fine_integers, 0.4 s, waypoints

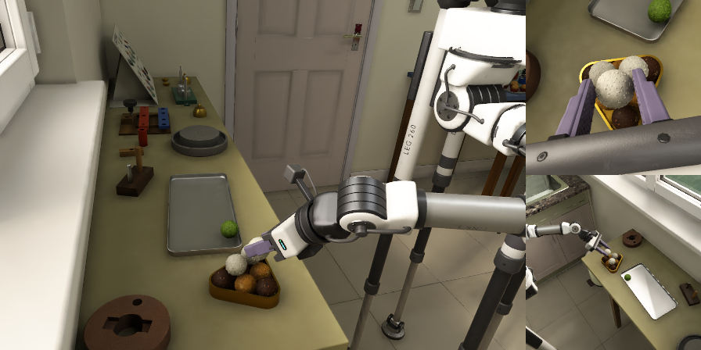R 705 -98 916, 16 -71 -68, -98 -22 0, 39. Camera 1079 306 1352, -59 -65 -48, -76 65 6
70458,-9820,91593,19511,-15599,8507,3940

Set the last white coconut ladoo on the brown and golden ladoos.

70523,-9494,90966,19536,-15637,8484,3710
